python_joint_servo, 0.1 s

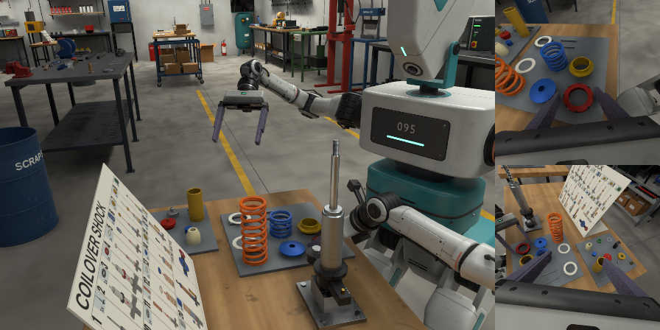R joints -64 63 96 115 -62 84 -32, 341 -449 985, 58 42 -70, 58 -81 0, 128. L joints 59 25 -88 123 -121 51 2, 276 -127 749, -4 -70 -71, -100 6 0, 85. Torso joints 237. Base. Camera 984 512 1357, -54 -76 -37, -81 59 -4
right.servo_j([-1.115, 1.097, 1.678, 2.007, -1.084, 1.464, -0.553])
right.gripper.move(0.128)
left.servo_j([1.030, 0.437, -1.531, 2.138, -2.118, 0.884, 0.038])
left.gripper.move(0.085)
torso.move(0.237)
base.move(0.000, 0.000, 0.000)

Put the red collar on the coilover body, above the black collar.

left.gripper.move(0.065)
